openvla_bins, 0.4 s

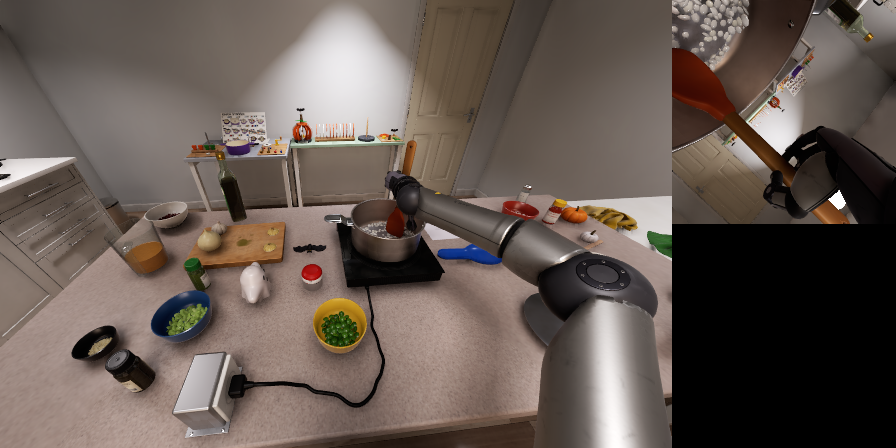R 208 -128 672, 65 -28 71, -75 -38 54, 7, tips 15 25 90, 15 52 91, 5 38 53, -8 37 47. Base. Head -6 35. Camera 1465, 0 -81 -58

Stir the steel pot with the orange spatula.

119 119 141 128 128 128 0 128 128 128 128 128 128 128 128 128 128 128 128 128 128 128 128 128
